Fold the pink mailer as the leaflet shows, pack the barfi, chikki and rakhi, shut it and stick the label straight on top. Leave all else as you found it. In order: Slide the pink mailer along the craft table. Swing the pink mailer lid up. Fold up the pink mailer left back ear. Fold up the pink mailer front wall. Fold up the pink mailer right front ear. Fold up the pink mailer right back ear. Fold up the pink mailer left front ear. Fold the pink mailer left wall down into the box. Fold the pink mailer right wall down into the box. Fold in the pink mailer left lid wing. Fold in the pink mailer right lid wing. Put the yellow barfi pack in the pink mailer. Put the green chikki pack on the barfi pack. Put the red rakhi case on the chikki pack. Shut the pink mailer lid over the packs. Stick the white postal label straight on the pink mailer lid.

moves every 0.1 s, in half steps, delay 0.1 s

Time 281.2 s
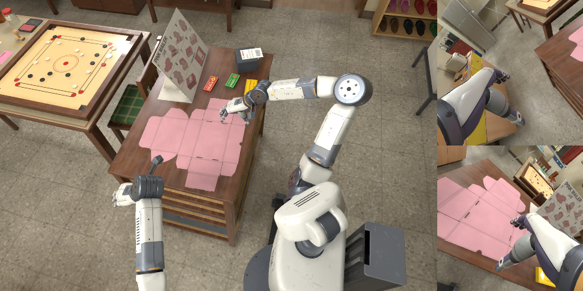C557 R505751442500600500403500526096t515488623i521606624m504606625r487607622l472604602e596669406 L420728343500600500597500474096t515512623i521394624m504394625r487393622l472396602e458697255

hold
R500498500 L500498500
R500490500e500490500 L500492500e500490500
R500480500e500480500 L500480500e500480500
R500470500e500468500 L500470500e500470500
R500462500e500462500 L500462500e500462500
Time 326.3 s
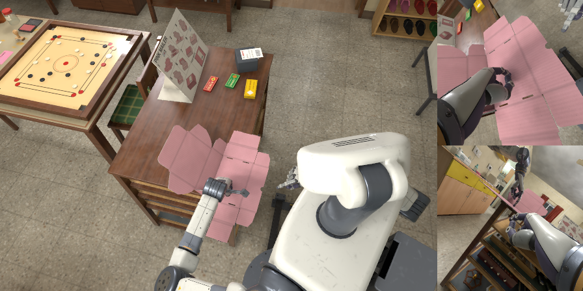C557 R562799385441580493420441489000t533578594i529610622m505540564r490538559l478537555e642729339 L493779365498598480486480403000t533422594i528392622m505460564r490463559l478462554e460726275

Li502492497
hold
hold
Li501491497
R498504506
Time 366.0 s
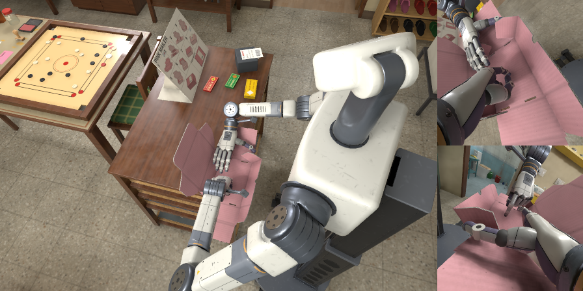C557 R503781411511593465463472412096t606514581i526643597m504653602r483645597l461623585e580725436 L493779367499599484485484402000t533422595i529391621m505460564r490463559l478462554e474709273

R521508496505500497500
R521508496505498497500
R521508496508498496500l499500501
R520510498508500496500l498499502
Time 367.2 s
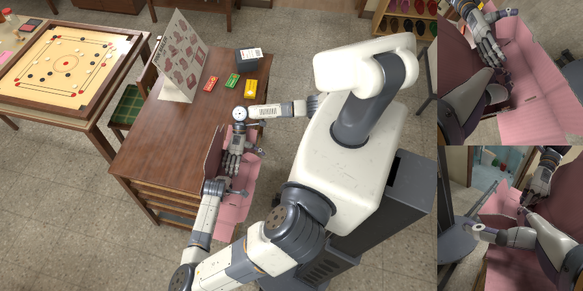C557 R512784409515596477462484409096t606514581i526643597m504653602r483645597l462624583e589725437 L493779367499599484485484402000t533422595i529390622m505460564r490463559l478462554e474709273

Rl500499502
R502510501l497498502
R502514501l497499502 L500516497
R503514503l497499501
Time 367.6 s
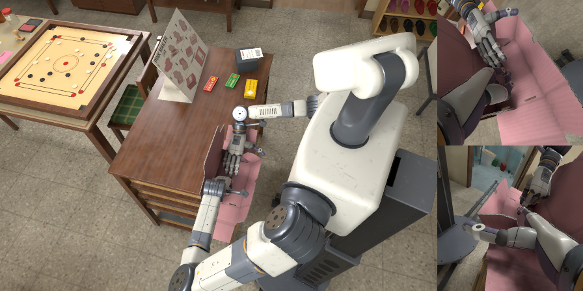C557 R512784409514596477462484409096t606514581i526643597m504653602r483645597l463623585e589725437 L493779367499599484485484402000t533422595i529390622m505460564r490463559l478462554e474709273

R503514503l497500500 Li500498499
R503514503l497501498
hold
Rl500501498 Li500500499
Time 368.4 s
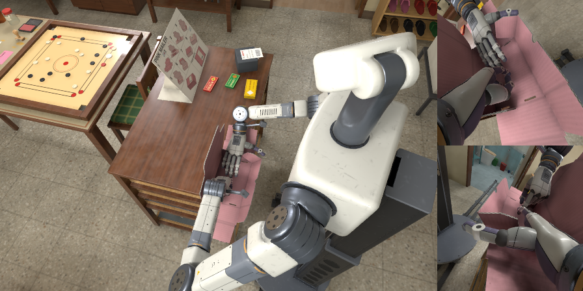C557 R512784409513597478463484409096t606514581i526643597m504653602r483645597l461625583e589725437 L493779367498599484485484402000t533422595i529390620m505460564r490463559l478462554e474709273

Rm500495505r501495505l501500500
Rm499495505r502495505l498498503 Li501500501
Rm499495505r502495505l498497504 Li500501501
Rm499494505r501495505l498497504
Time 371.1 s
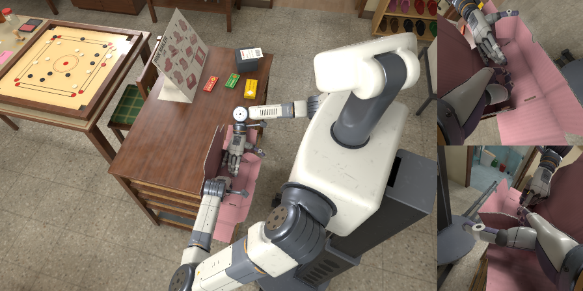C557 R512784409511597476463482409096t606514581i526643597m504623624r487615619l458624584e589725437 L493779367498599484485484402000t533422595i529390621m505460564r490463559l478462554e474709273

L500454497
L502422491496494502500i500501500
R507522504 L505408475502486501500i500499500
L499410458507482501500i500498500
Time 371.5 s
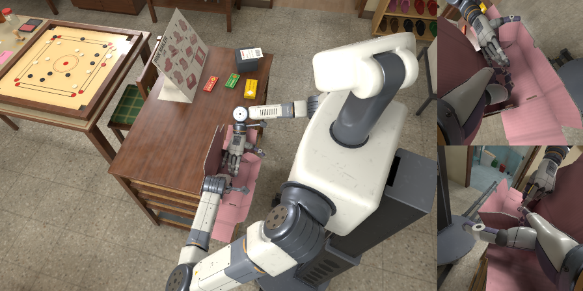C557 R511784409511597476463482409096t606514581i526643597m504623624r487615619l458624584e589725437 L493771366498598481487481403000t533422595i529392622m505460564r490463559l478462554e472706272

L486416445516484500500i500499500
L468438435524490499500
L453460428533494498500
L444478423535498498500
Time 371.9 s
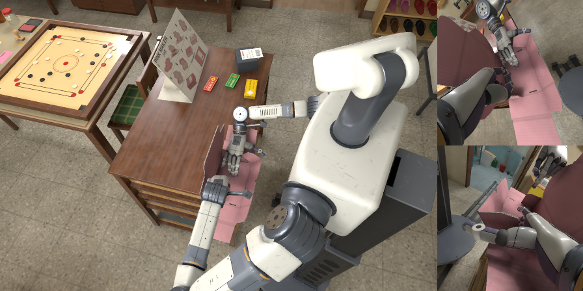C557 R511784409511597476463482409096t606514581i526643597m504623624r487615619l458624584e589725437 L490754354499600494498494400000t533422594i529390622m505460564r490463559l478462554e475693249

L440486425535500498500
L434488441533498498500
L429490460528494500500
L426492486520490501500
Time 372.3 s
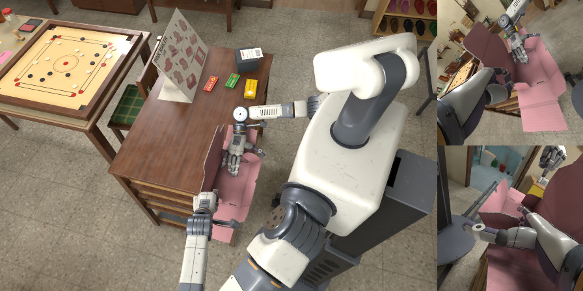C557 R511784409511597476463482409096t606514581i526643597m504623624r487615619l458624584e589725437 L481751342500599515498515401000t533422595i529390622m505460564r490463559l478462554e479678234

L432496504510488500500
L457500511
L487502503
L526508475490502500500
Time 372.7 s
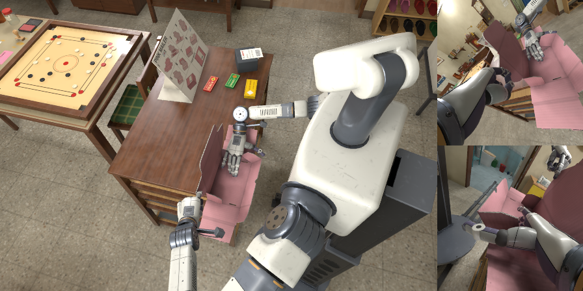C557 R511784409511597476463482409096t606514581i526643597m504623624r487615619l458624584e589725437 L468749341498597525504525403000t533422595i529391622m505460564r490463559l478462554e479674233

L557518449482504500500
L573528439482504500500
L577536441486504499500
L574544444488502498500
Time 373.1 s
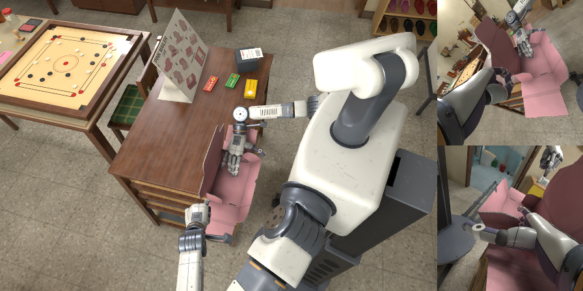C557 R511784409511597476463482409096t606514581i526643597m504623624r487615619l458624583e589725437 L477752332498599516502516401000t533422595i529390621m505460564r490463559l478462554e483671229

L571546447490500500500
L573548449490500500500
L573548449490500500500
L570548449493500499500
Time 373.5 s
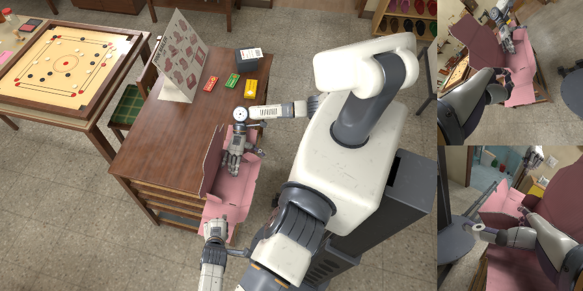C557 R511784409511597476463482409096t606514581i526643597m504623624r487615619l458624583e589725437 L494762319499600508502508400000t533422595i529390621m505460564r490463559l478462554e490670224

L565544452493500499500
L544530469
hold
L500502500
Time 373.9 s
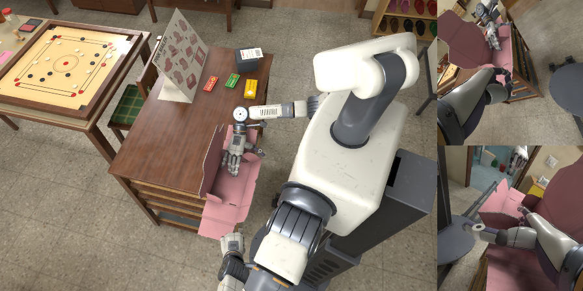C557 R511784409511597476463482409096t606514581i526643597m504623624r487615619l458625583e589725437 L505769311499600505502505400000t533422595i529390621m505460564r490463559l478462554e493671222

hold
hold
Li495488495
Li496485493
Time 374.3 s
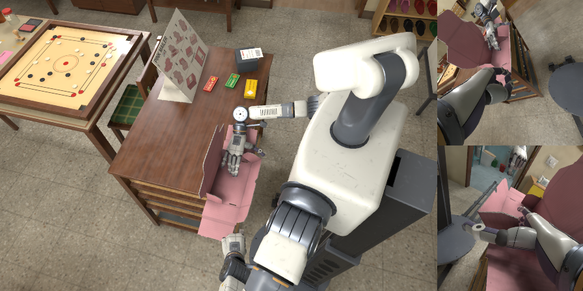C557 R511784409511597476463482409096t606514581i526643597m504623624r487615619l457625583e589725437 L506769311499600505502505400000t533422595i528388621m505460564r490463559l478462554e493671222

hold
Li500494496
Li500495496
Li500495496
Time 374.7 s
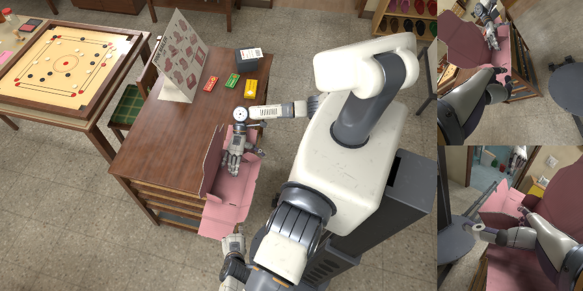C557 R511784409511597476463482409096t606514581i526643597m504623624r487615619l457625583e589725437 L506769311499600505502505400000t533422595i525374614m505460564r490463559l478462554e493671222

Li501493494
Li501492493
Li501492492
Li501491491
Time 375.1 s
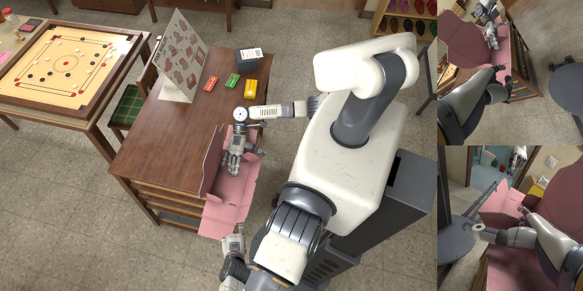C557 R511784409511597476463482409096t606514581i526643597m504623624r487615619l457625582e589725437 L506769311499600505502505400000t533422595i526365606m505460564r490463559l478462554e493671222

Li501491491
hold
hold
L516526503507496501500
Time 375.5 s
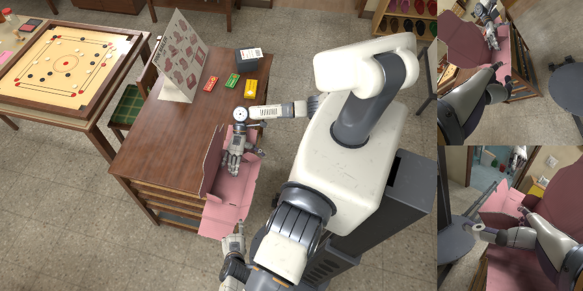C557 R511784409511597476463482409096t606514581i526643597m504623624r487615619l457625582e589725437 L506769311499600505502505400000t533422595i527357597m505460564r490463559l478462554e493671222

L534550502514490501500e546550491
L549564504518486500500e570566487
L550564521518484500500e598582490
L551566542516486500500
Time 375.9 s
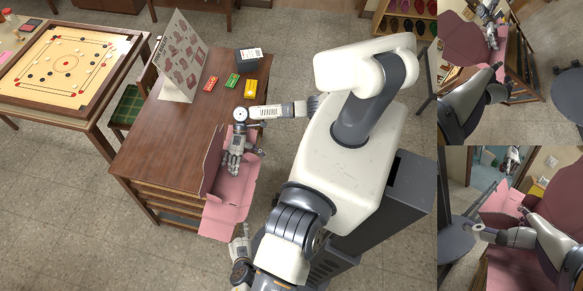C557 R511784409511597476463482409096t606514581i526643597m504623624r487615619l457625582e589725437 L512779312498599514509514401000t533422595i527356597m505460564r490463559l478462554e501679220

L537550569510490500500
L518528589
L499506580
L493496556497502500500
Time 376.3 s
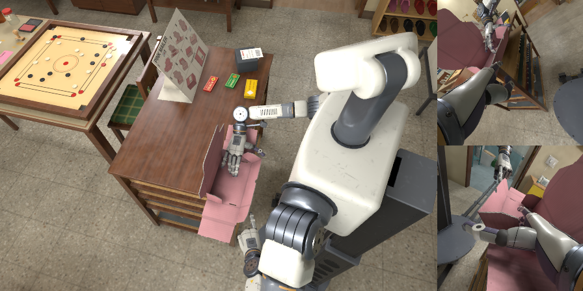C557 R511784409511597476463482409096t606514581i526643597m504623624r487615619l457625582e589725437 L519787326497598520514520403000t533422595i527356597m505460564r490463559l478462554e513696224

L486484527493508499500
L477476512488512498500
L468472505486514499500
L465474505486514499500
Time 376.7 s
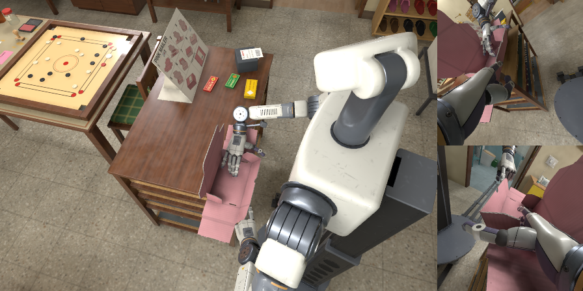C557 R511784409511597476463482409096t606514581i526643597m504623624r487615619l457625582e589725437 L515783331498599514508514401000t533422595i527356597m505460564r490463559l478462554e499697231

L465476508486516499500i500498497
L465478508484516497500i499497495
L465480508486514499500i499496494
L465482508486512499500i498498496
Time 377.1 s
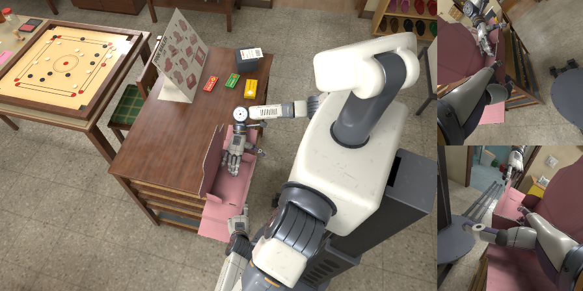C557 R511784409511597476463482409096t606514581i526643597m504623624r487615619l457625582e589725437 L509779331500600503497503400000t533422595i528355594m505460564r490463559l478462554e486692236

L475488508490508500500i497500499
Li497502503
Li496504506
hold
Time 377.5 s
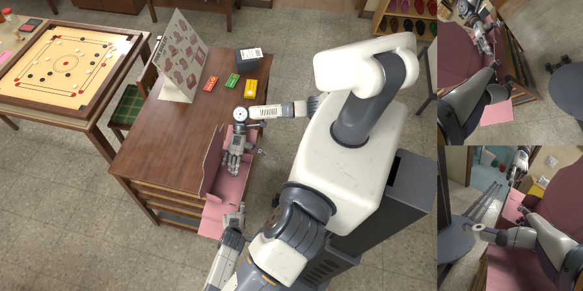C557 R511784409511597476463482409096t606514581i526643597m504623624r487615619l457625582e589725437 L506777332500600499493499400000t533422595i526356595m505460564r490463559l478462554e482690239

Li497504505
Rt496506505l504502498 Li498504505
Rt495510507 Li499502503
Rt494510507l504502498 Li500499500
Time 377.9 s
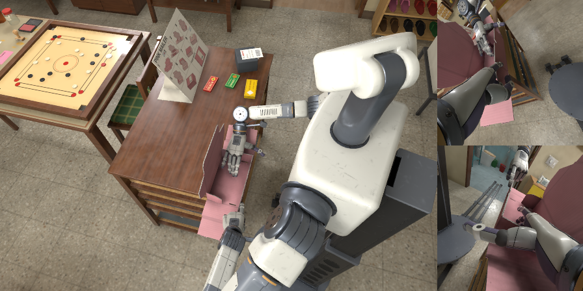C557 R511784409511597476463482409096t603518585i526643597m504623624r487615619l460626581e589725437 L506777332500600499493499400000t533422595i526359601m505460564r490463559l478462554e482690238

Rt493512506l502502498 Li501496496
Rt492514505l499501498 Li502496495
Rt492514504l497501498 Li501496495
Rt492514503l496501498 Li500496494
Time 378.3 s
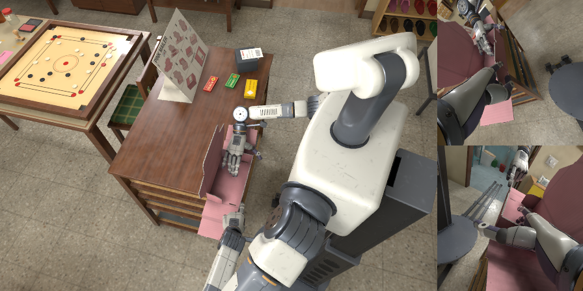C557 R511784409511597476463482409085t595534592i526643597m504623624r487615619l461627581e589725437 L506777332500600499493499400000t533422595i528356597m505460564r490463559l478462554e482690238

Rt492513502l496501498 Li498496494
Rt491513501l496500499 Li496496494
Rt491513500l498499501 Li495499498
Li494502502
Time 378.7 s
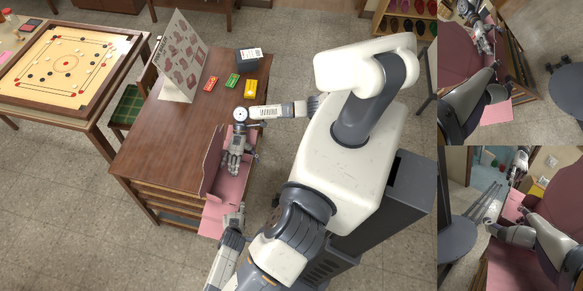C557 R511784409511597476463482409069t585549593i526643597m504623624r487615619l456627579e589725437 L506777332500600499493499400000t533422595i527354593m505460564r490463559l478462554e482690238

Li495505506
Li496506507
Li499504506
Li501504506
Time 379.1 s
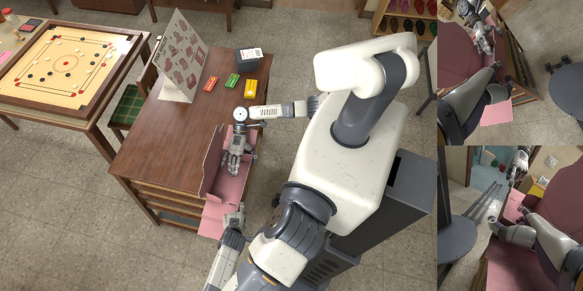C557 R511784409511597476463482409064t581554593i526643597m504623624r487615619l456626580e589725437 L506777332500600499493499400000t533422595i524358599m505460564r490463559l478462554e482690238

Li503503504
Li504500500
Li504496495
Li501496495
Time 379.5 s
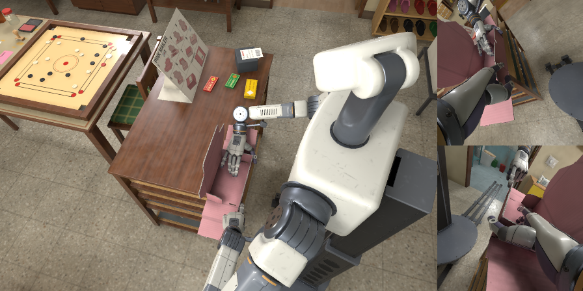C557 R511784409511597476463482409065t582554593i526643597m504623624r487615619l456626580e589725437 L506777332500600499494499400000t533422595i528360601m505460564r490463559l478462554e482690238

Rl505498504 Li499497496
Rl505497505 Li498499499
Rl505497505 Li498500500
Rl503500501
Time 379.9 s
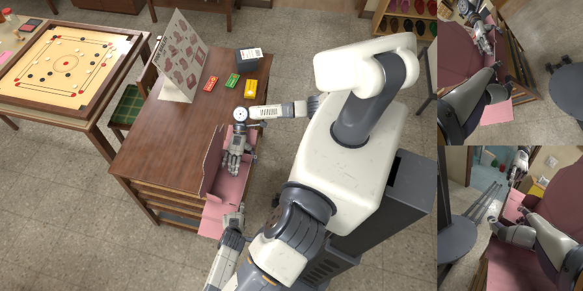C557 R511784409511597476463482409065t582554593i526643597m504623624r487615619l461624584e589725437 L506777332500600499494499400000t533422595i528356597m505460564r490463559l478462554e482690238

Rl501502498 Li498499498
Rl499501498 Li497498497
hold
Li497499498
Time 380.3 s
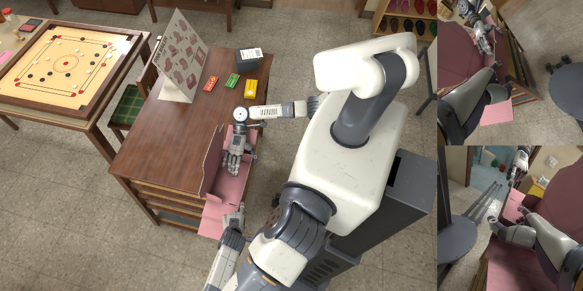C557 R511784409511597476463482409065t582554593i526643597m504623624r487615619l462625583e589725437 L506777332500600499494499400000t533422595i526356596m505460564r490463559l478462554e482690238

Li498500500
Rl498497504 Li499501502
Rt498503500l497497504 Li500502503
Rt496505499l497496505 Li501503504
Rt495506499l498501498 Li502503503
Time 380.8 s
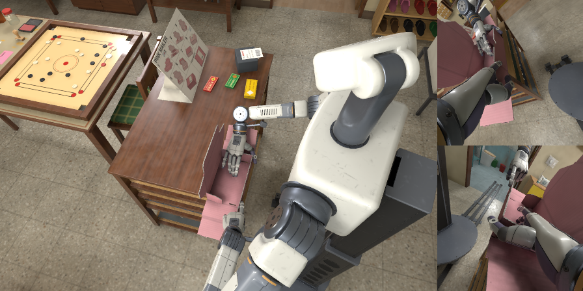C557 R511784409511597476463482409064t581554593i526643597m504623624r487615619l459622586e589725437 L506777332500600499493499400000t533422595i526357597m505460564r490463559l478462554e482690238

Rl500502498
Rl503502498 Li501499499
Li500498497
L501508486i499498498
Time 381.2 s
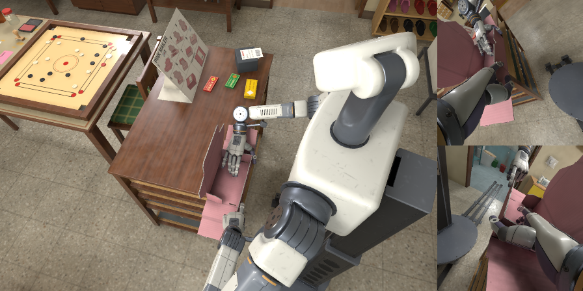C557 R512784409511597476464482409062t579556592i526643597m504623624r487615619l459623585e589725437 L506777332500600499494499400000t533422595i528358599m505460564r490463559l478462554e482690238

L508522455
L504530439i499499499
L490526446498500499500
L470514470494500501500
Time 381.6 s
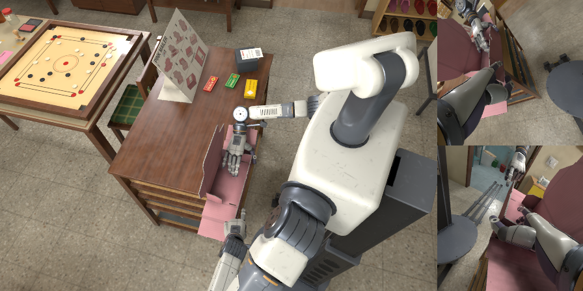C557 R512784409511597476464482409062t579557592i526643597m504624624r487615619l461623585e589725437 L507781323500600499494499400000t533422595i527357597m505460564r490463559l478462554e485686233

L450500495490500500500
L441490519484500500500
L441484537482500500500
L450486549483506502500e449504554
